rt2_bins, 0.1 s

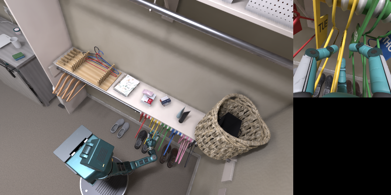R 190 560 818, -21 96 -16, 95 16 -28, 32, tips 0 -20 153, 23 13 152, -23 13 153. Base. Camera 279 -73 2320, -21 51 -83, 81 56 14

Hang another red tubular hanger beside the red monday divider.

0 130 119 129 128 128 128 198 128 128 128 128 128 128 128 128 128 128 128 128
